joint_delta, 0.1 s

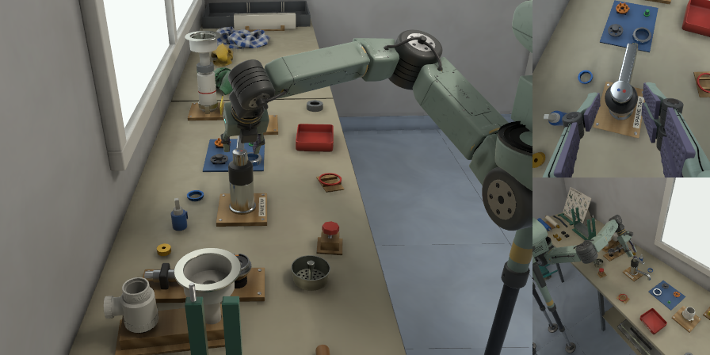R joints 78 112 -86 101 -105 100 104, 687 -361 199, 6 -62 -78, -100 -10 0, 52. Torso joints 586. Base. Camera 753 729 738, -10 -86 -50, -99 12 -2

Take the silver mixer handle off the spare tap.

R506481477494476475494500
